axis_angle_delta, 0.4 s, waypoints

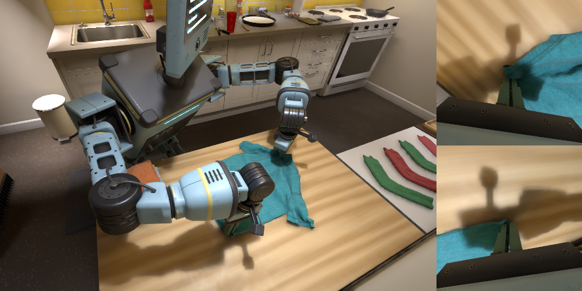R 548 -157 29, -11 -25 -96, -34 -90 27, 4. L 509 240 32, -2 21 -98, 7 -98 -21, 3. Base. Camera 704 -424 648, -46 57 -68, 75 66 4

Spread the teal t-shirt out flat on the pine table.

right position: 0.0 0.0 0.0; gripper: 0.6
left position: -0.8 1.0 -0.7; gripper: 2.6
base: 0.0 0.0 0.0
